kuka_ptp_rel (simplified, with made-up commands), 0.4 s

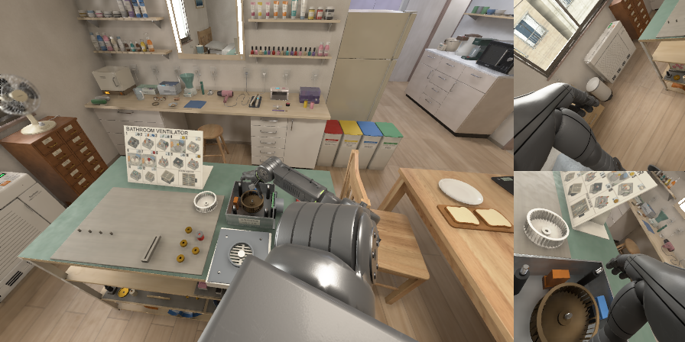R joints -25 44 29 96 44 -54 9, 372 -565 144, 0 0 -100, 92 -40 0, 81, tips 13 -26 95, 18 105 95, 3 105 96, -11 105 93, -25 101 75. L joints -57 73 75 129 79 -75 23, 383 415 421, 0 0 -100, -100 0 0, 81, tips 13 10 103, 18 -89 104, 3 -90 105, -11 -90 102, -24 -88 86. Torso joints 880. Base. Head -62 42. Camera 90 -74 757, 34 -66 -67, -89 -46 0

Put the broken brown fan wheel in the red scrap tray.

R: PTP_REL {A1 0.95, A2 -0.62, A3 -1.48, A4 -1.77, A5 -0.60, A6 1.57, A7 -0.56}
